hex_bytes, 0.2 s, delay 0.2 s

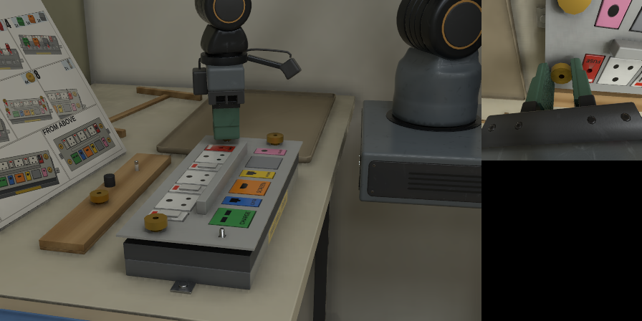R -26 305 962, 1 100 -1, 7 -1 -100, 25. Base. Camera 381, 0 35 94, 100 1 0

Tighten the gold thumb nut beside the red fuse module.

8037FF8058147F4D76FFB800800800
